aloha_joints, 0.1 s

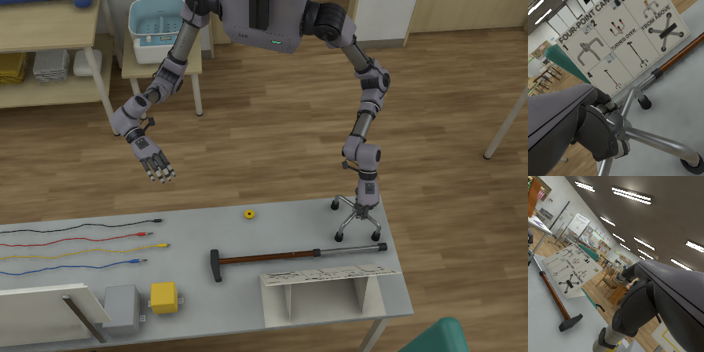R joints 18 20 104 73 -68 -44, 579 -191 318, 33 47 -82, 47 67 58, 96, tips 15 -12 123, 26 105 124, 5 106 125, -16 106 122, -40 102 103. L joints -20 36 103 14 -47 34, 393 473 99, 2 -2 -100, -95 -30 -1, 44, tips 15 -17 124, 23 -76 126, 5 -76 125, -12 -43 55, -28 -40 50. Torso joints 538. Base. Camera 1419 378 1669, -56 -15 -82, -28 96 1
[-0.343, 0.621, 1.790, 0.253, -0.819, 0.597, 0.45, 0.015, -0.017, 0.124, 0.023, -0.076, 0.126, 0.005, -0.076, 0.125, -0.012, -0.043, 0.055, -0.028, -0.040, 0.050, 0.321, 0.346, 1.810, 1.280, -1.193, -0.775, 1.00, 0.015, -0.012, 0.123, 0.026, 0.105, 0.124, 0.005, 0.106, 0.125, -0.016, 0.106, 0.122, -0.040, 0.102, 0.103, 0.538, 0.000, 0.000, 0.000]

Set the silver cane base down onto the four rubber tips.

[-0.343, 0.621, 1.789, 0.253, -0.819, 0.596, 0.51, 0.015, -0.015, 0.124, 0.023, -0.078, 0.126, 0.005, -0.079, 0.125, -0.012, -0.043, 0.055, -0.027, -0.040, 0.051, 0.320, 0.347, 1.810, 1.281, -1.193, -0.775, 1.00, 0.015, -0.012, 0.123, 0.026, 0.105, 0.124, 0.005, 0.106, 0.125, -0.016, 0.106, 0.122, -0.040, 0.102, 0.103, 0.538, 0.000, 0.000, 0.000]
